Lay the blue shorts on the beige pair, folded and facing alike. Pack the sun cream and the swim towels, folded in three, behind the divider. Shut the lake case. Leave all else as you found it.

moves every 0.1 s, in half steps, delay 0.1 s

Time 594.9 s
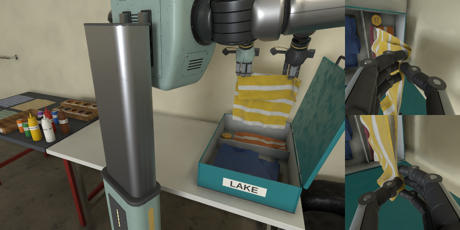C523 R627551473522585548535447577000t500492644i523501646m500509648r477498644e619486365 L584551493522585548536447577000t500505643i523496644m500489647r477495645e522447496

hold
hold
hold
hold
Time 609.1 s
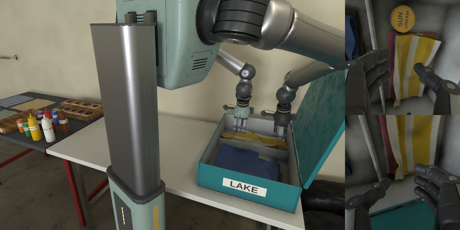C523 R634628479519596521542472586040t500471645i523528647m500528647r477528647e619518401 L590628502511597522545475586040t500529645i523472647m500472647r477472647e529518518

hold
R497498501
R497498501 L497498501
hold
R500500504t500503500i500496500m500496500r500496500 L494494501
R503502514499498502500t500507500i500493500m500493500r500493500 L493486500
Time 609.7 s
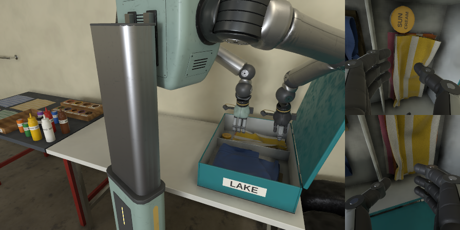C523 R634628480519596521542472586040t500471645i523528647m500528647r477528647e619518401 L589628502511597522545475586040t500529645i523472647m500472647r477472647e529518518

R507506523496498502500t500510500i500490500m500490500r500490500 L490478501
R512510531494498501500t500511500i500489500m500489500r500489500 L489472503499500502500
R511512535494498501500t500503499i500498499m500498499r500498499 L489468503
R514512535496498502500t500500501i500499500m500499500r500499500 L487468502
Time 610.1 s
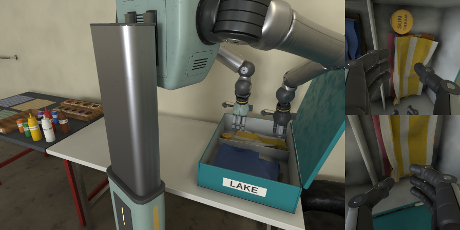C523 R636630484517597519541475588023t500479645i523519647m500519647r477519647e617520408 L588624502511597522545476586040t500529645i523472647m500472647r477472647e528515521

R513516532495498504500t500502500i500497500m500497500r500497500 L485466502
R511522528493498503500t500501500i500499500m500499500r500499500 L482464503
R508528521494498501500t500507498i500496499m500496499r500496499 L477464502502498501500
R503534514494500501500t500502500i500498500m500498500r500498500 L475466503
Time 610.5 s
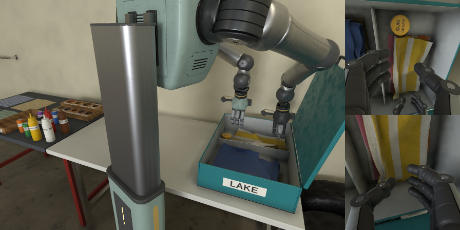C523 R639634492514598516540480589018t500481645i523516647m500516647r477516647e612523420 L585616503511597522545476586040t500529645i523472647m500472647r477472647e526511525

R500538507494502501500t500502500i500499500m500499500r500499500 L474466505503500499500
R500536504494500501500t500505498i500497499m500497499r500497499 L475470503
R496532502494500501500t500499500i500500501m500501500r500501500 L479472503
R496524502t500503499i500498499m500498499r500498499 L482478503e495480508
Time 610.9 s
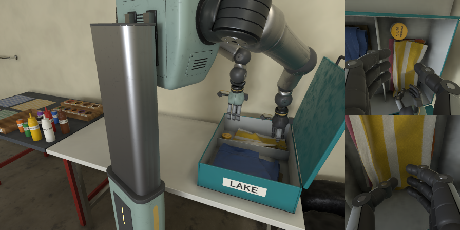C523 R641642494512599511541485590013t500484644i523514646m500514646r477514646e603530430 L580609504511597523544474586040t500529645i523472647m500472647r477472647e524506529

R497514501497500501500t500498502i500500501m500500501r500500501e456516536 L487486502e501478503
Rt500500501i500499499e474508524
R498496496t500504499i500497500m500498500r500498500
Rt500500501i500501500m500500501r500501500
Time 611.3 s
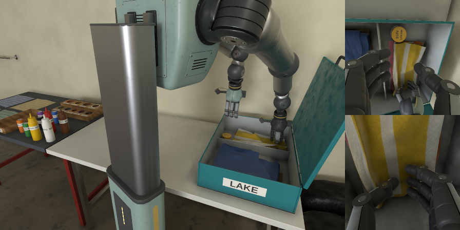C523 R641646495512599509541487590012t500484645i523513646m500514646r477514646e596533437 L578607504511597523544475586040t500529645i523472647m500472647r477472647e523503530

Rt500499500m500501500r500501500 L498498499
Rt500498501m500501500r500501500
hold
R493494493
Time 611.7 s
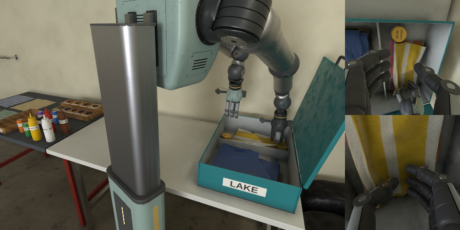C523 R641646495512599509541487590012t500485645i523514646m500514647r477514646e596533437 L578606504510597523544475586040t500529645i523472647m500472647r477472647e523502530

hold
hold
hold
hold
R495496490
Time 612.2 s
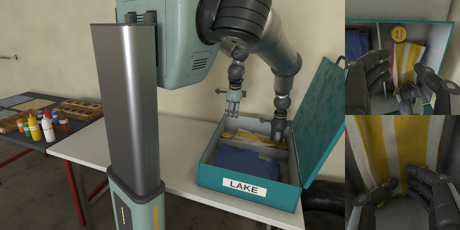C523 R641646494512599509541487590012t500484645i523514646m500514647r477514646e597532436 L578606504510597523544475586040t500529645i523472647m500472647r477472647e523502530

R492496483
R489496477
R486498477497500501500
R487498475
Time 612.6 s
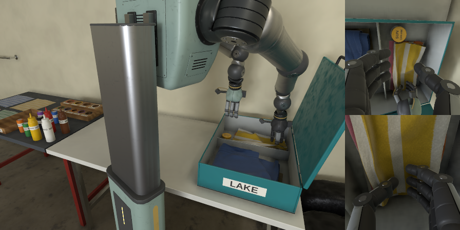C523 R640646492512599509541487590012t500484645i523514646m500514647r477514646e601531431 L578606504510597523544475586040t500529645i523472647m500472647r477472647e523502530

R484498476496500502500
R485498474
R484498476496500502500
R490500475
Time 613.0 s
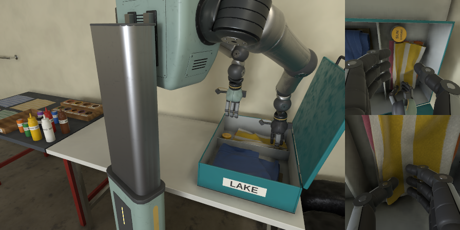C523 R637646487511599507541490591012t500484645i523514646m500514647r477514646e605530427 L578606504510597523544475586040t500529645i523472647m500472647r477472647e523502530

R489502479496500502500
R490502482
R491500488497500501500
R494500491
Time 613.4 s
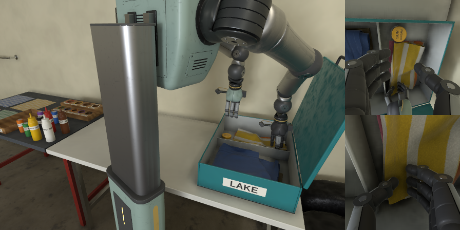C523 R635647482509599504541492591012t500484645i523514646m500514647r477514646e607530424 L578606504510597523544475586040t500529645i523472647m500472647r477472647e523502530

hold
hold
hold
hold
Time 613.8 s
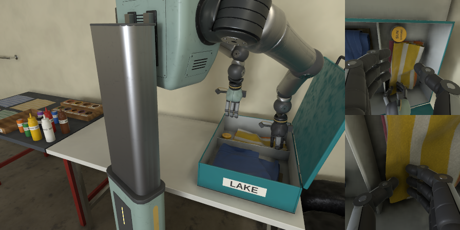C523 R635647481509600503541493591012t500484645i523514646m500514647r477514646e607530424 L578606504510597523544475586040t500529645i523472647m500472647r477472647e523502530

hold
R499498502
hold
hold
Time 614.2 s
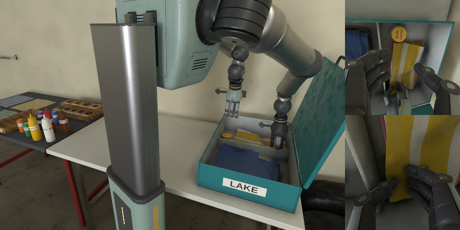C523 R635647482509600503541493591012t500484645i523514646m500514647r477514646e607530424 L578606504510597523544475586040t500529645i523472647m500472647r477472647e523502530

hold
R498482499501500498500
R498468499504500498500
R498454499506500499500
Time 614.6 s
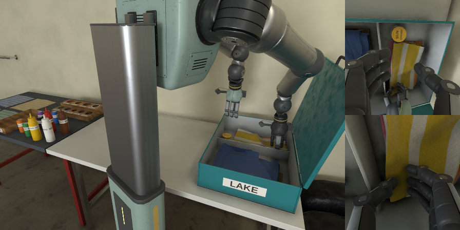C523 R635645482510599504541492591012t500484645i523514646m500514647r477514646e607529423 L578606504510597523544475586040t500529645i523472647m500472647r477472647e523502530

R497448498507500497500
R492444502508500495500
R488444504509500496500
R488448504509500496500
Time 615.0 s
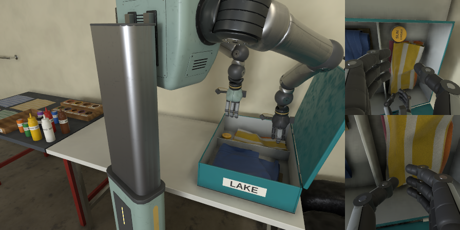C523 R634634482512599509541486590012t500484645i523514646m500514647r477514646e614523415 L578606504510597523544475586040t500529645i523472647m500472647r477472647e523502530

R489452503508498495500
R491460504507498497500
R492468505506500499500
R494482501
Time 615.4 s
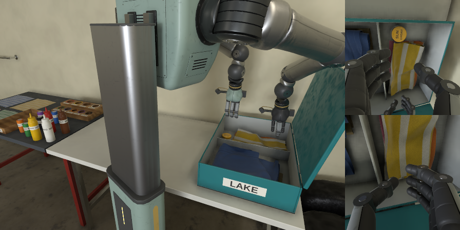C523 R632625483514598515540480590012t500484645i523514646m500514647r477514646e618518408 L578606504510597523544475586040t500529645i523472647m500472647r477472647e523502530

hold
R496498500
hold
R496496500t500498500i500502500m500502500r500502500 L496496500t500499500i500502500m500502500r500502500
R490486494500498500500t500495500i500505500m500505500r500505500 L493482503497494498500t500499500i500501500m500501500r500501500
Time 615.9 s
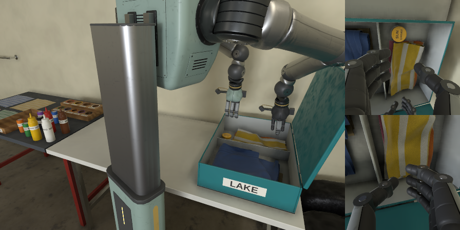C523 R632624483514598516540480589012t500484645i523514646m500514647r477514646e618517407 L578606504510597523544475586040t500529645i523472647m500472647r477472647e523502530

R484472488t500491500i500508500m500509500r500509500e506480494 L490466505493486496500t500496499i500503499m500502499r500502499e488472516
R477460484498496499500t500489500i500510500m500511500r500511500 L486450508490480494500t500499500i500502500m500501500r500501500e483452520
R472452480497496501500t500490500i500510500m500510500r500510500 L483442508487476494500i500501500
R469454474497496501500 L483438508485474493500t500496500i500502500m500503500r500503500
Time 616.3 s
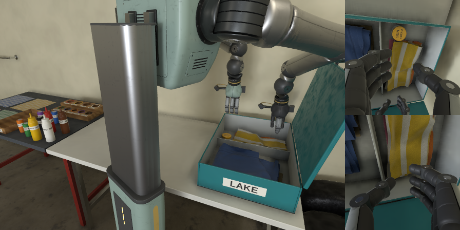C523 R629619481514598516539480590027t500477645i523521647m500522647r477522646e620513405 L577600505511597520535477591036t500527644i523474646m500473646r477474646e520496533

R471460470497494501500 L488438509485474493500t500500501i500501500m500501500r500501500e466464528
R471470468497494501500 L496442507487474494500t500499500m500501500r500501500e475454517
R472480461496494502500 L501448503487474494500t500494498i500504499m500503499r500503499e477462514
R475488454496492502500 L503450502485474493500t500499500i500501500m500501500r500501500
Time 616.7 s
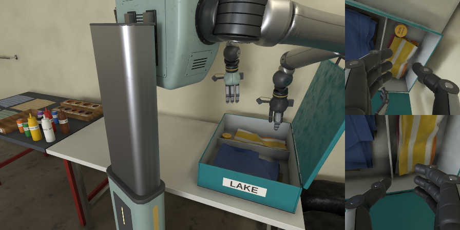C523 R623610475513598515535482592039t500471645i523528647m500528647r477528646e622509398 L575587507513598512515486598034t500526645i523475646m500475646r477475646e513488539

R475492454496492502500 L504450500484474495500t500496499i500502500m500502500r500502500
R473494453496494502500 L503450502484474495500t500502501i500499501m500500501r500499501
R473494453497494501500 L503450502485474493500
R473494453497492501500 L505448503486474492500i500499500r500499500
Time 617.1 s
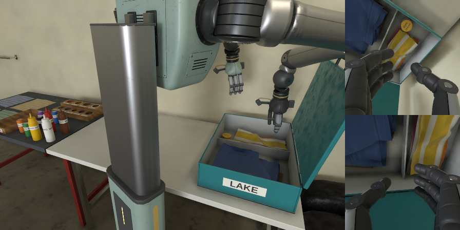C523 R617609465511599513530485594040t500471645i523528647m500528647r477528646e623507390 L576576507516599504495497600029t500523644i523477646m500476646r477477646e507483543

R473494453496492502500e502490471 L506450501487474494500e481472507
R473496453496494502500 L510452499485474493500e486462500
R476498452496494502500 L514452497485474493500e483474504
R476500452496492502500 L518450494485474493500e489486503
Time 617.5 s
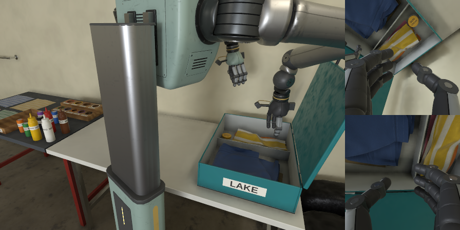C523 R612608454509599511525487596040t500471645i523528647m500528647r477528646e623506382 L579565507521598497475508596031t500525645i523476647m500476647r477476647e502477545

R477498457496492502500 L523446493485474493500
R480500457496494502500 L529446492485474493500
R480502457497494501500 L532448490485474493500
R480502457497492501500 L535448489485474493500
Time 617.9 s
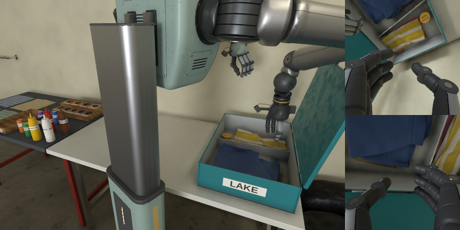C523 R607608444507599509520490597040t500471645i523528647m500528647r477528646e623506375 L584554506527596492457520588031t500525645i523476647m500476647r477476647e501474545

R480502457496492502500 L533450488488474493500
R480502457496492502500 L533448488488474493500
R480502457496494502500 L532448490485474493500
R479502459496494502500 L532452490485474493500
